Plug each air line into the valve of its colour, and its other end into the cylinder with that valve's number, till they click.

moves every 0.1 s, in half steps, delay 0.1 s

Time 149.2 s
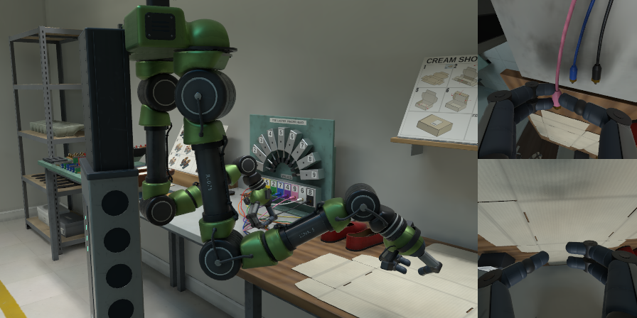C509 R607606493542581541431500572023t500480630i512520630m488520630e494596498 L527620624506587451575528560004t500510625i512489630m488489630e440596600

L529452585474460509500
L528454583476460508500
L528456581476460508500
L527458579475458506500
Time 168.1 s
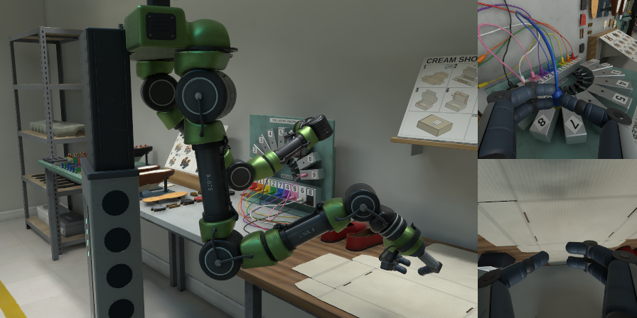C509 R607606493542581541431500572023t500480630i512520630m488520630e494596498 L559563690470570565469429563004t500510625i512489630m488489630e504569620

L498530573516482501500
L492534560
L491526539
L492516523
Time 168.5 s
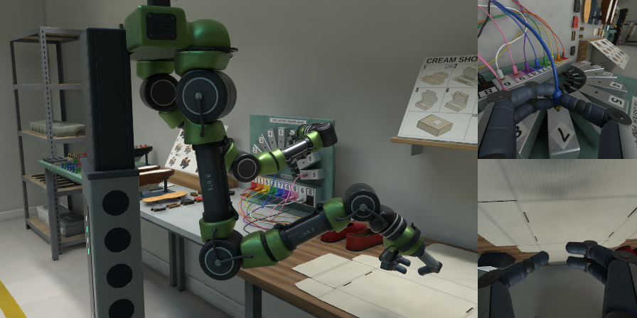C509 R607606493542581541431500572023t500480630i512520630m488520630e494596498 L559567699464566566465425556004t500510625i512489630m488489630e506566624

L495508511
hold
hold
hold
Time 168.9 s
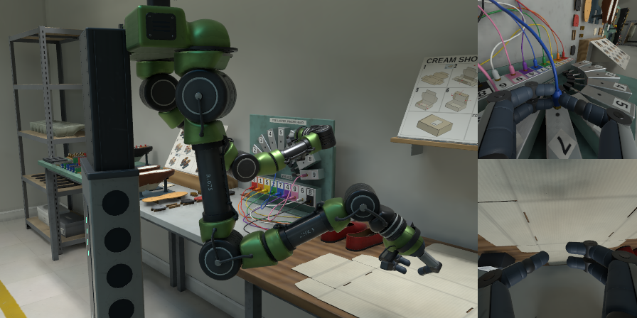C509 R607606493542581541431500572023t500480630i512520630m488520630e494596498 L558568702464566567465425555004t500510625i512489630m488489630e506566625

L500498503
L504498505499500498500
L506498508
L509498509
L509498509
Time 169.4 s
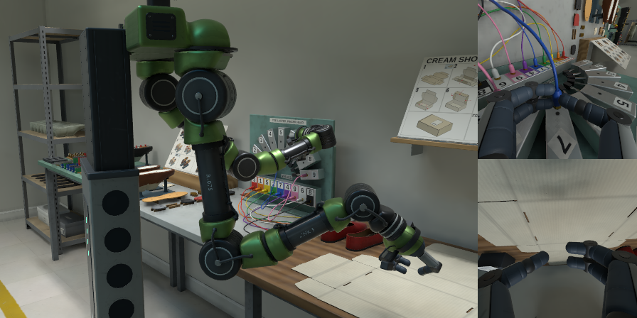C509 R607606493542581541431500572023t500480630i512520630m488520630e494596498 L559568702465566566464425556004t500510625i512489630m488489630e507565626

L510498510
L510498510
L511500512
L511500512
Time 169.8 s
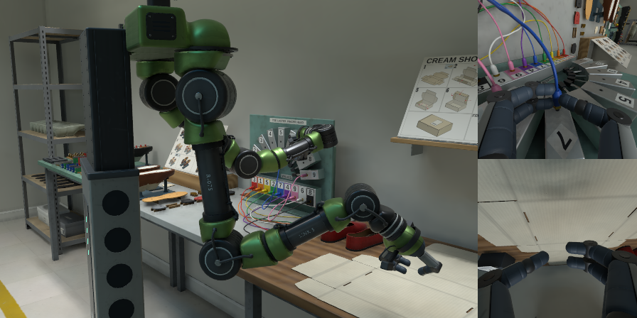C509 R607606493542581541431500572023t500480630i512520630m488520630e494596498 L561568704465566566464425556004t500510625i512489630m488489630e508563626

L513500515t500483488i500518489m500517489
L514500517t500481486i500520487m500519487
L516500518t500479483i500521485m500521485
L513500515
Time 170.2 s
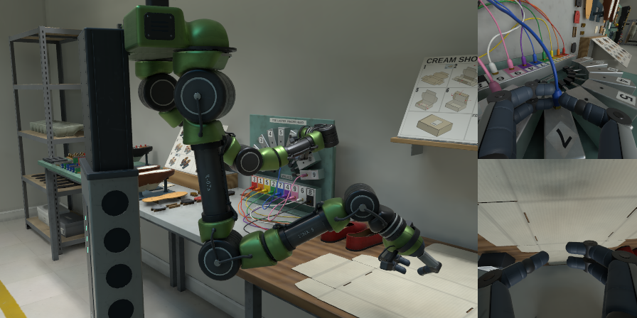C509 R607606492542581541431500572023t500480630i512520630m488520630e494596498 L562568705465566566464425556004t500510625i512489630m488489630e509561627

L510500510
L510500510502502499500
L509500509
L504500505
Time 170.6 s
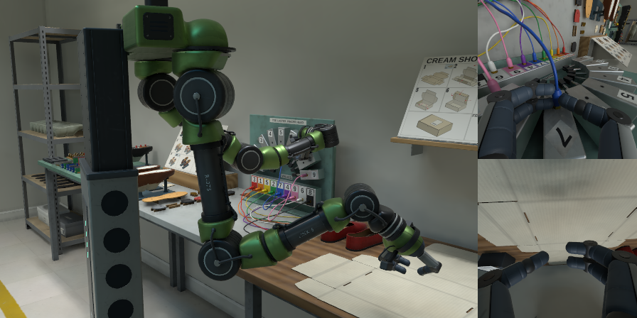C509 R607606492542581541431500572023t500480630i512520630m488520630e494596498 L562568706465566566464425556004t500510625i512489630m488488630e510560628

L497500500
L496500498
hold
hold
